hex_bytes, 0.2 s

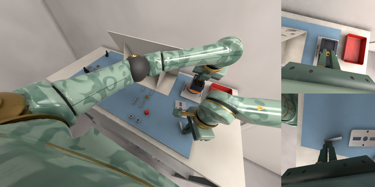R 206 425 124, 0 100 0, 2 0 100, 6. L 315 340 366, 23 90 38, 85 0 -52, 12. Base. Head 30 52. Camera 466, 0 79 62, 100 0 0

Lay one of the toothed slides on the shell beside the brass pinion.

800800800800800800FFF805805800800800800C08800800800800800
